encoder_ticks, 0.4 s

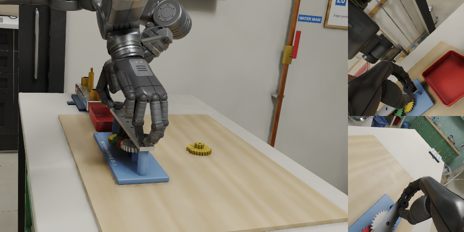R joints 110 16 -115 103 89 -102 157, 437 -120 100, 0 0 -100, 26 -97 0, 22, tips 15 29 124, 24 65 125, 7 67 125, -10 43 56, -22 42 51. L joints 96 16 -101 69 123 -109 -134, 442 104 101, 0 0 -100, 99 -15 0, 21, tips 15 -28 124, 24 -63 125, 6 -65 126, -10 -43 56, -22 -42 51. Torso joints 298. Base. Camera 194 -827 355, 37 89 -28, 93 -36 10
3299,2232,740,3221,3055,891,3836,22,15,29,124,24,65,125,7,67,125,-10,43,56,-22,42,51,3142,2234,898,2836,3446,808,521,21,15,-28,124,24,-63,125,6,-65,126,-10,-43,56,-22,-42,51,298,0,0,2048

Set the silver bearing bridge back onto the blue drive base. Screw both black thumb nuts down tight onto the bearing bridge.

3331,2304,716,3368,2880,1002,3615,35,15,22,124,24,72,125,7,72,125,-10,41,59,-22,40,55,3137,2318,906,2874,3531,952,787,35,15,-21,124,24,-71,125,6,-72,126,-10,-41,60,-22,-40,55,298,0,0,2048
